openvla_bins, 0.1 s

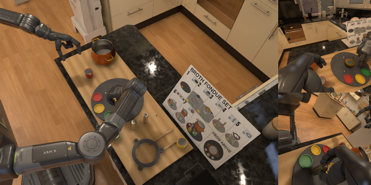R -115 56 1114, -1 53 85, -89 -39 24, 18, tips 15 30 124, 24 63 125, 6 63 125, -10 43 56, -22 42 51. L -336 -187 1101, 29 83 48, -84 46 -30, 66, tips 15 -7 125, 24 -87 126, 6 -87 125, -10 -40 66, -22 -39 59. Base. Camera 1074, 0 -54 -84

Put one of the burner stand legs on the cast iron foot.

128 127 129 128 140 147 9 128 128 128 128 128 128 128 128 128 128 128 128 128 128 128 128 128 128 128 128 128 175 128 128 128 128 128 128 128 128 128 128 128 128 128 128 128 128 128 128
